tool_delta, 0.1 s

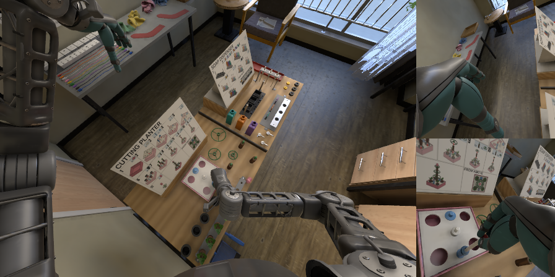R 34 692 89, -2 100 0, -19 -1 98, 2, tips 15 36 124, 24 50 125, 6 56 125, -10 43 56. L -271 294 420, 0 100 0, -1 0 -100, 96, tips 15 12 123, 21 -106 124, 4 -106 125, -13 -107 122. Base. Head -10 66. Camera 894, 0 91 41, 100 0 0

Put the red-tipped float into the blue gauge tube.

R500500504500500500498t500510497i499497499m500494497r500500500 L500500500 B500500500 E501500
